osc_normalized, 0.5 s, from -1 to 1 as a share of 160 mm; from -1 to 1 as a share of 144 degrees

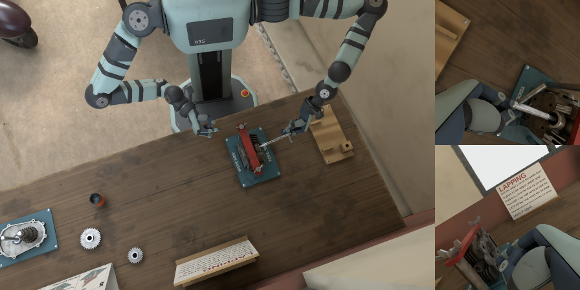R 378 -14 101, 28 94 -17, 96 -29 -1, 0, tips 17 37 67, 15 40 104, 5 37 62, -8 34 55. L 427 211 122, 18 -94 -29, -34 -34 88, 0, tips 13 -43 102, 20 -41 105, 5 -39 104, -9 -36 47. Base. Camera 834 -45 1335, -31 2 -95, 13 99 -2

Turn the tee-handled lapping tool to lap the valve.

[0.000, 0.000, 0.000, 0.000, 0.000, 0.000, 1.00, 0.000, 0.000, 0.000, 0.000, 0.000, 0.000, 0.000, 0.000, 0.000, 0.000, 0.000, 0.000, 0.099, 0.050, -0.059, 0.076, -0.369, -0.115, 1.00, 0.000, 0.000, 0.000, 0.000, 0.000, 0.000, 0.000, 0.000, 0.000, 0.000, 0.000, 0.000, 0.000, 0.000, 0.000]
